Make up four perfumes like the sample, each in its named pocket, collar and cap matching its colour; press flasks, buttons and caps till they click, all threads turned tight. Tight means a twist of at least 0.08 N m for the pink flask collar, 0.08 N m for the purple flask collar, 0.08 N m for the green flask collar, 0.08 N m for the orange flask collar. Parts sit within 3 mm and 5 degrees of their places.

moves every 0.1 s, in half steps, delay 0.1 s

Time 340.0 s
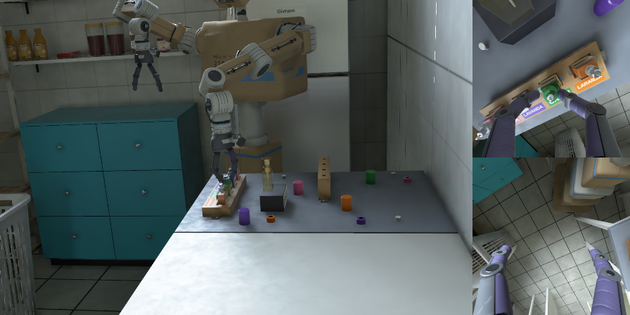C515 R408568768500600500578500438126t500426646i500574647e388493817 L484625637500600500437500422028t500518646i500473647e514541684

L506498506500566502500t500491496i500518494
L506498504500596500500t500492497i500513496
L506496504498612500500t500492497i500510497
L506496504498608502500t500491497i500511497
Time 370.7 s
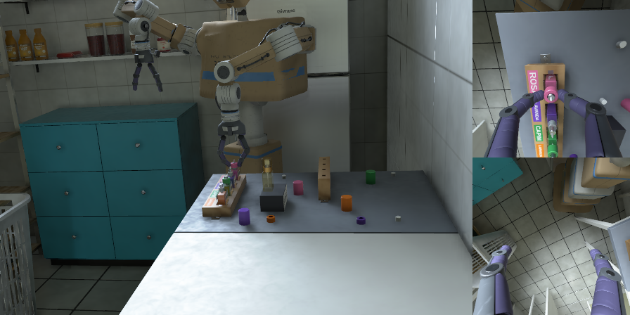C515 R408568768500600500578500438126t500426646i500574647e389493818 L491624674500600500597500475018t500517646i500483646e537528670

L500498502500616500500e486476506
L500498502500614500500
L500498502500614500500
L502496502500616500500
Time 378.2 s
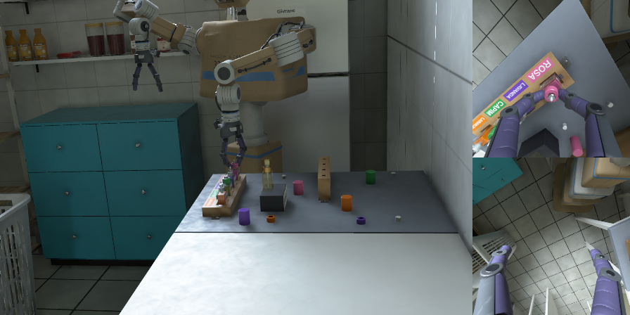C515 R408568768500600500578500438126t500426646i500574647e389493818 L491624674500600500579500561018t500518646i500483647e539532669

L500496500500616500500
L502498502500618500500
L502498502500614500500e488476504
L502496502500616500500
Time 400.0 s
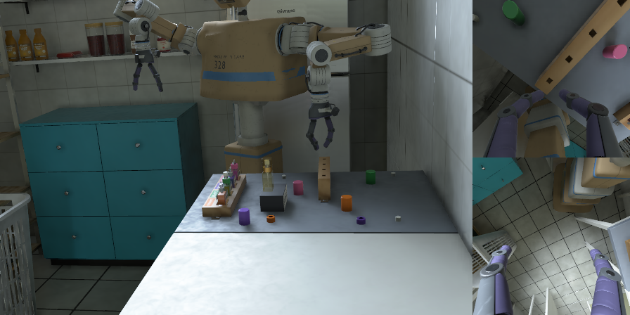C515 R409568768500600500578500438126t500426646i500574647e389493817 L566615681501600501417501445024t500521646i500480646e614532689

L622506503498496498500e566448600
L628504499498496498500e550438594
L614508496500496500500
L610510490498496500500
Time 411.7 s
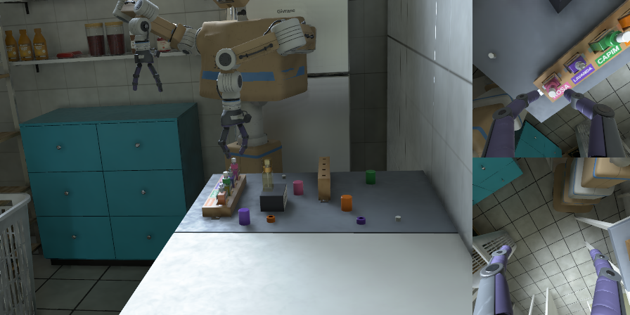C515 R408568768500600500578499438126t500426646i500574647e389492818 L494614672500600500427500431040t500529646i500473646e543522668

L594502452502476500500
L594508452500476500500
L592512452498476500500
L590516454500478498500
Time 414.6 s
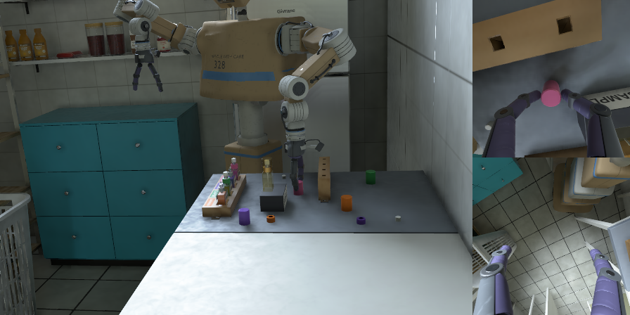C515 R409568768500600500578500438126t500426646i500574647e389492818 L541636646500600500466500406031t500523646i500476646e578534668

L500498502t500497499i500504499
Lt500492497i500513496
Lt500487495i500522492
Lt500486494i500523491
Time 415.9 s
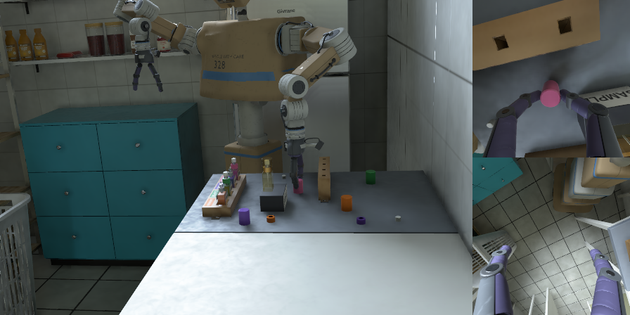C515 R409568768500600500578500438126t500426646i500574647e389492817 L540634646500600500466500406025t500520645i500478646e579533668

L474426516
L456424526
L440428536
L428436542
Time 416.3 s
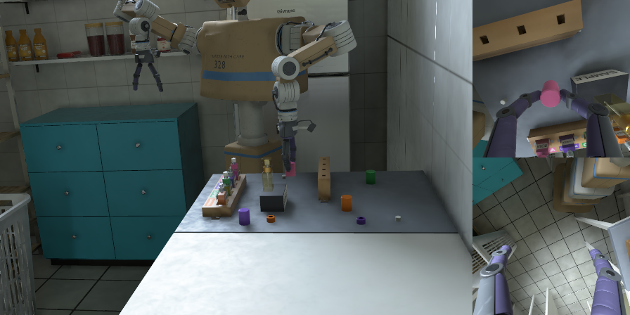C515 R409568768500600500578500438126t500426646i500574647e389492817 L533620650500600499466499406025t500520645i500478646e579527668

L422448546e434460492
L418456548e422454496
L416462548
L414470550e416474502
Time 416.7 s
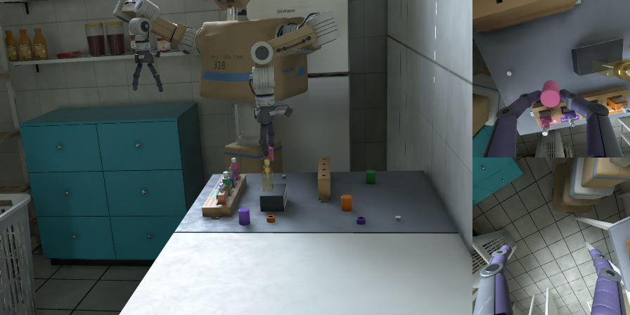C515 R408568768500600500578500438126t500426646i500574647e389493818 L517609659500600499466499406025t500520645i500478646e567519667

L416478550e414474508
L420486546e416482512
L426492544e422494514
L438500536
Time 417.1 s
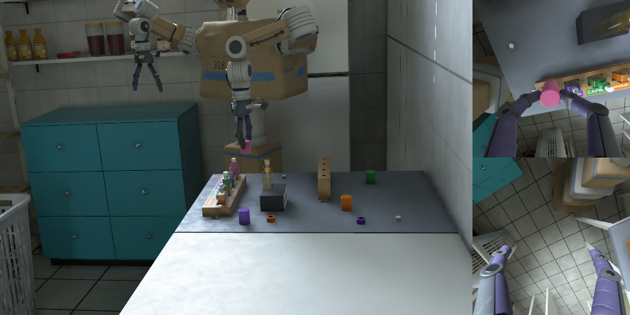C515 R408568768500600500578500438126t500426646i500574647e389493818 L499606669501600499466500406025t500520645i500478646e550514669

L450508530
L470516518
L490520508
L500514504
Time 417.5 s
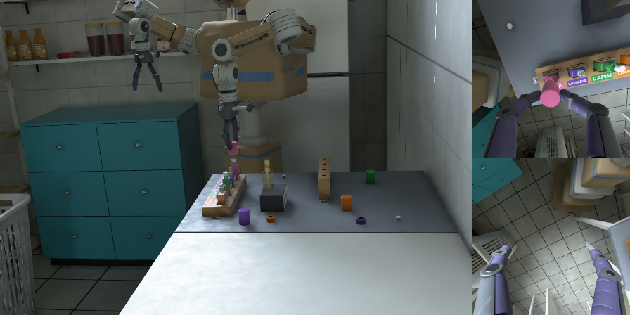C515 R408568768500600500578500438126t500426646i500574647e389492818 L490608674501600500466500406025t500520645i500478646e539515671

L504504502500500502500
hold
hold
hold
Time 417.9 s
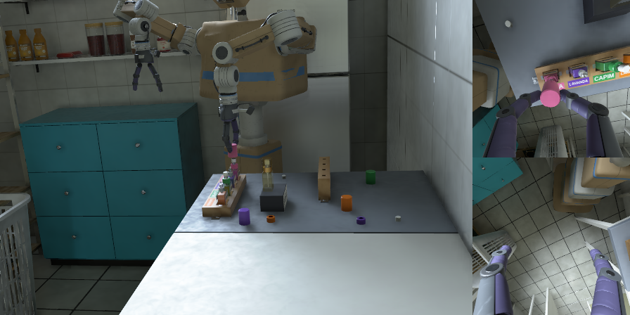C515 R408568768500600500578500438126t500426646i500574647e389492818 L490610674500600500466500406025t500520645i500478646e538517671

hold
L502498500
L504498500
L504498500
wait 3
L502502500500500498500
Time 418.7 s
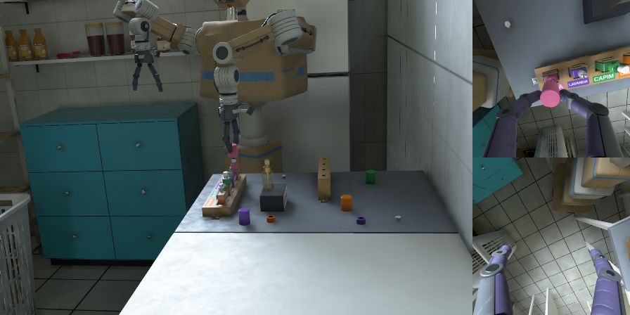C515 R408568768500600500578500438126t500426646i500574647e389493818 L490610674500600500466500406025t500520645i500478646e539517670

L504508500
L504514500
L502518500500500500500
L502520502
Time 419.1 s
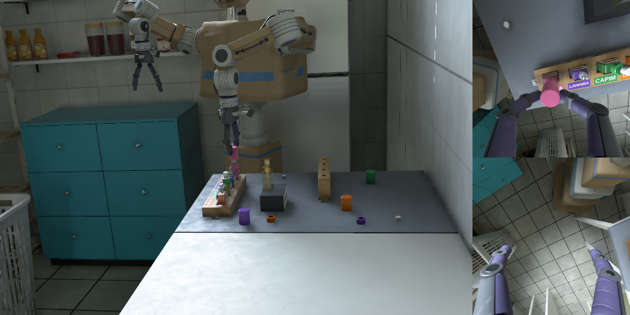C515 R408568768500600500578500438126t500426646i500574647e389493818 L490612674501600500466500406025t500520645i500478646e538518670

L502520502
L502520502
L502518502
L502516502
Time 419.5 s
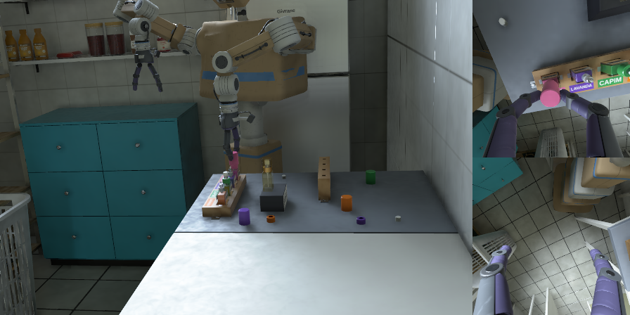C515 R408568768500600500578500438126t500426646i500574647e389493818 L490617674501600500466501406025t500520645i500478646e537521670

L502514500
L502512502
L502512502
L502512502
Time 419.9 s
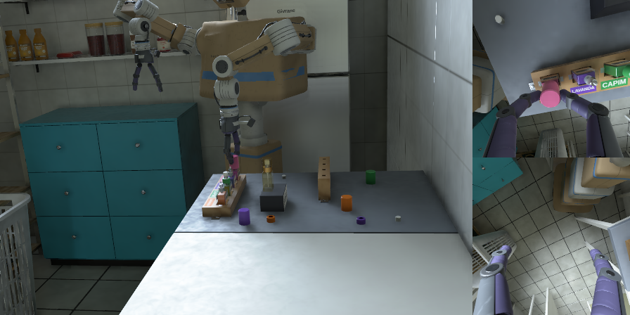C515 R408568768500600500578500438126t500426646i500574647e389492818 L490620674501600500466500406025t500520645i500478646e536523670

hold
hold
hold
L502502502
L502494502
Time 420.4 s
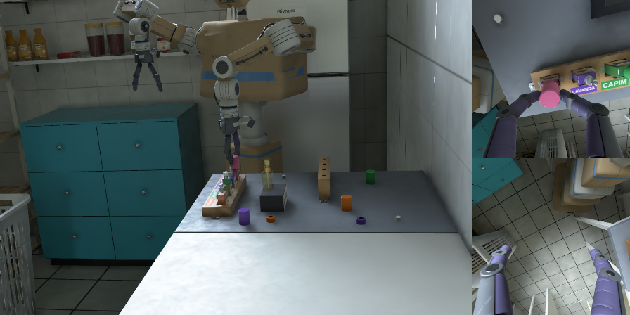C515 R408568768500600500578500438126t500426646i500574647e389493817 L490620674501600500466500406025t500519645i500478646e536524670

L502492502
L502490502
Lt500486496i500523491
hold
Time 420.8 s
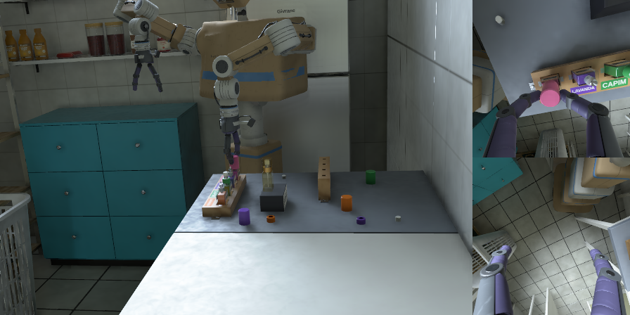C515 R408568768500600500578500438126t500426646i500574647e389493818 L490620674501600500466501406025t500520645i500478646e536523670

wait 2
L502496502t500489496i500518494
Lt500496499i500506499
L502498502t500501500i500499500
Lt500503500i500497500
L502498502t500505500i500495500
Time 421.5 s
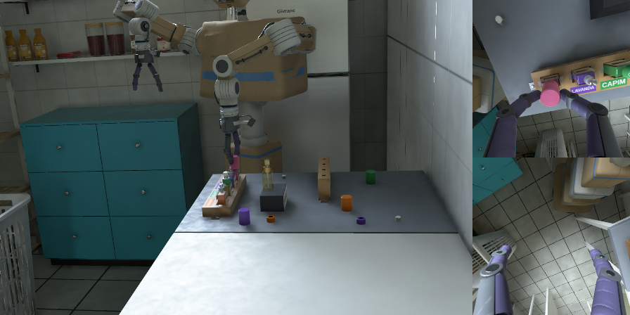C515 R408568768500600500578500438126t500426646i500574647e389492818 L490620674501600500466500406029t500522647i500477647e537523670

Lt500509500i500493500
Lt500507500i500496500
Lt500503500
L502494502
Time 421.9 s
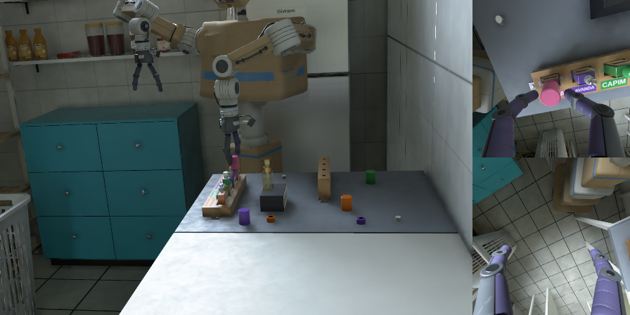C515 R408568768500600500578500438126t500426646i500574647e389493818 L490620674501600500466500406042t500530646i500471647e537523670

L504474502
L512454500
L546456496
L584470492e574478486
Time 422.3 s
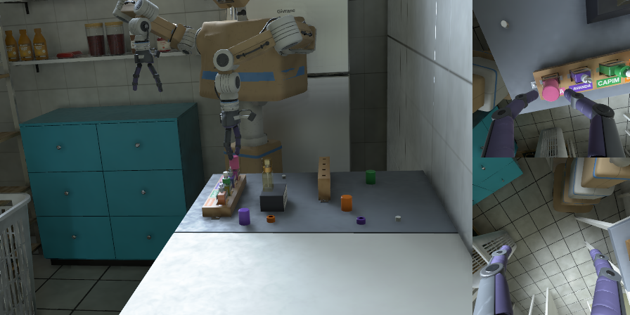C515 R408568768500600500578500438126t500426646i500574647e389493818 L492614673501600500466500406042t500529646i500471647e538520670

L608486490e600484484
L616494487e606494490
L616498487e606500498
L614500488
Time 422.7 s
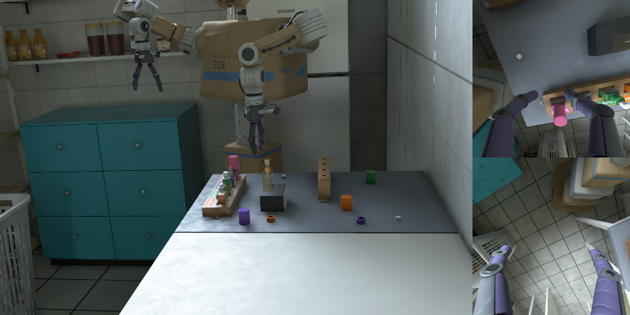C515 R408568768500600500578500438126t500426646i500574647e389492818 L514611671500600500466500406042t500529646i500471647e558517667

L614502488
L616504487
L614506490
L612506488
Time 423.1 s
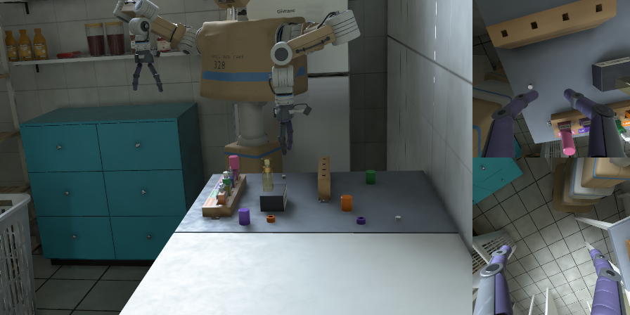C515 R409568768500600500578500438126t500426646i500574647e389493818 L538612668500600500466500406042t500529646i500471647e583520670

L614508490
L612508488
L610510490
L610512490
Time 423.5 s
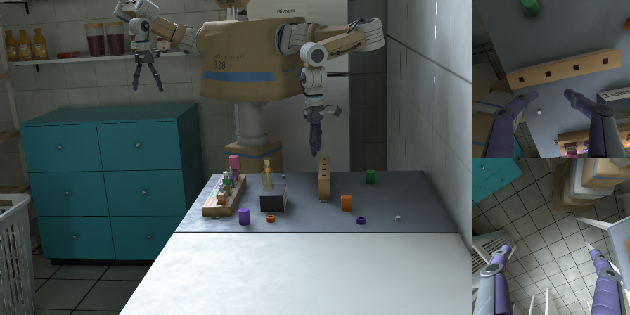C515 R409568768500600500578500438126t500426646i500574647e389493818 L561615665500600501466500406042t500529646i500471647e605527681

L612516490e566536568
L610516490498500500500e552520562
L606518490e540502552
L598522490e528490538
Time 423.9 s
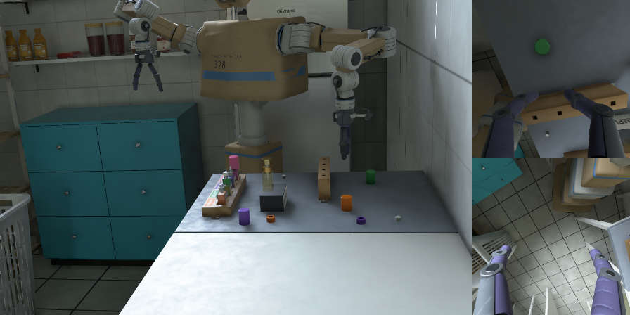C515 R409568768500600500578500438126t500426646i500574647e389492817 L585619663499600501466500406042t500529646i500471647e619535696

L584526490e516490522
L562528492e508492512
L538530496
L516528500
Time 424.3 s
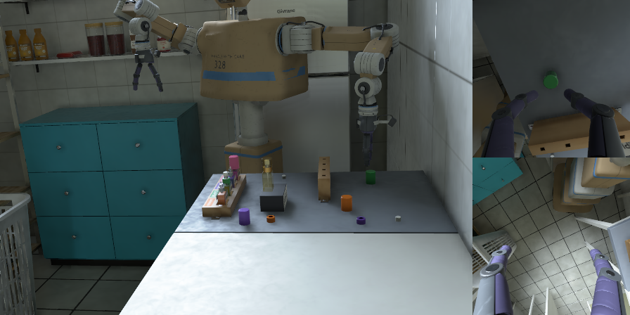C515 R409568768500600500578500438126t500426646i500574647e389493817 L601625660500600501466500406042t500529646i500471647e624533702

hold
L500502502
hold
hold
hold
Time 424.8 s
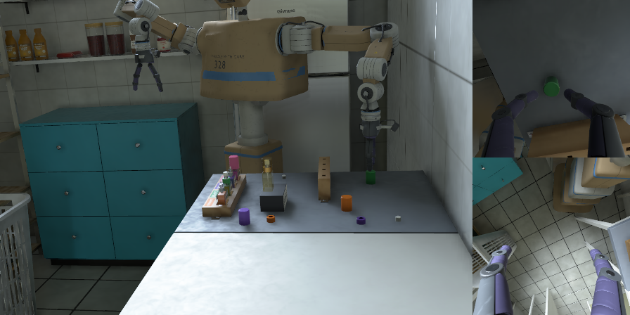C515 R409568768500600500578500438126t500426646i500574647e389493817 L602628660500600500466500406042t500529646i500471647e623533702

hold
L496496504
L494496504
hold
hold
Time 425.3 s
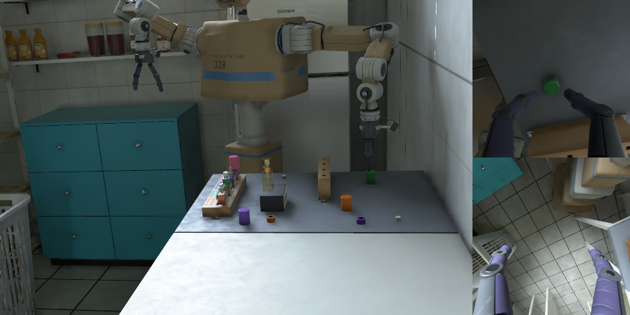C515 R409568768500600500578500438126t500426646i500574647e389493817 L601628660500600500466500406042t500529646i500471647e623533702

hold
L500504502
L502510502
L502516502
L500518502
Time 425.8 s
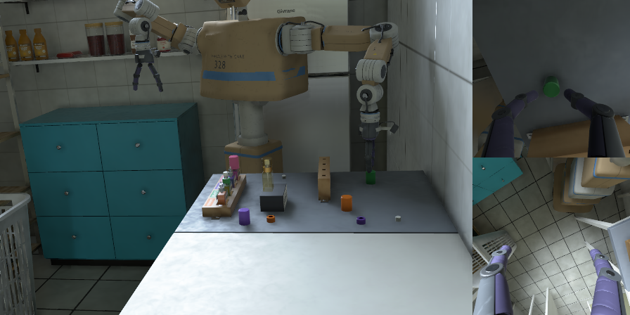C515 R409568768500600500578500438126t500426646i500574647e389493817 L601630660500600500466500406042t500529646i500471647e623533701

L500520504
L500520504t500494500i500505500
L500518502
L498510502t500494500i500505500
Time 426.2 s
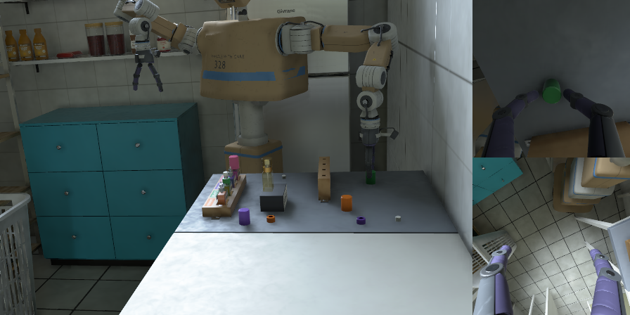C515 R409568768500600500578500438126t500426646i500574647e389493817 L601635660500600500466500406037t500526647i500473647e622533699

Lt500494500i500505500
Lt500494500i500505500
Lt500499500i500502500
Lt500494497i500509497
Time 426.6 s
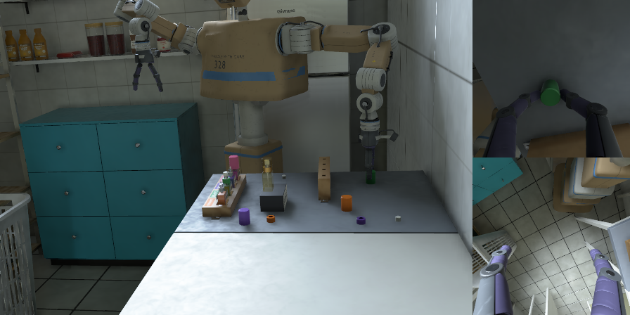C515 R409568768500600500578500438126t500426646i500574647e389493817 L601636660500600500466500406028t500521647i500476647e621533698

Lt500488495i500518493
Lt500484493i500524490
Lt500485494i500523491
L500496502t500485494
hold
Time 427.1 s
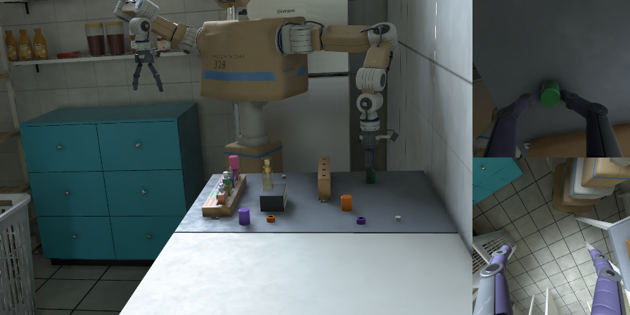C515 R409568768500600500578500438126t500426646i500574647e389493817 L601636660500600500466500406025t500519646i500478646e621533699

L500488502
L500482502
hold
hold
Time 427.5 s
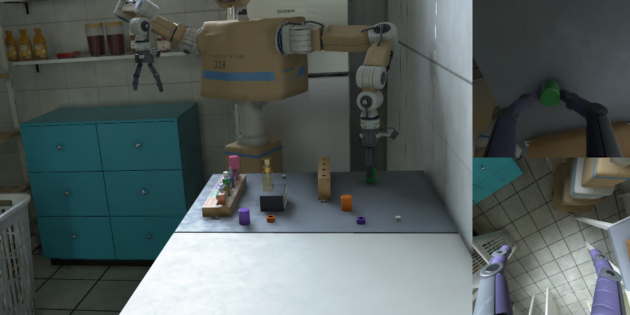C515 R409568768500600500578500438126t500426646i500574647e389493817 L601634660500600500466500406025t500519646i500478646e622533699

L500496502
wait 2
Le500510504
Le502518508
Le502520506
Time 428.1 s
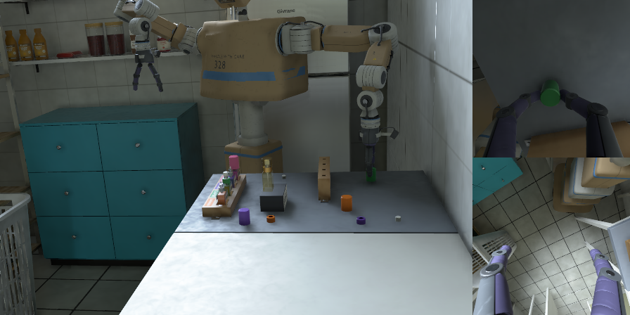C515 R409568768500600500578500438126t500426646i500574647e389493817 L601634660500600500466500406025t500519646i500478646e622534700

Le500522504
Le502524508
Le500528506
Le500534510
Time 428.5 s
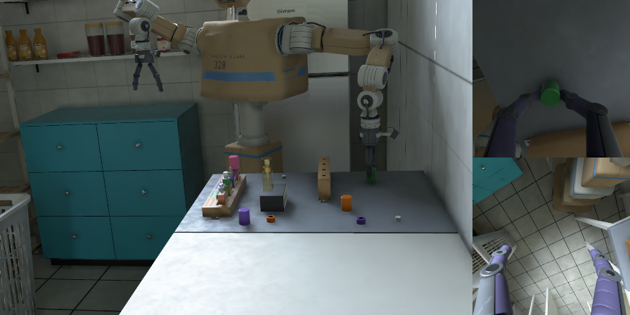C515 R409568768500600500578500438126t500426646i500574647e389493817 L601634660500600500466500406025t500519646i500478646e623539702

Le498534508
Le496536508
Le494540508
Le494534506
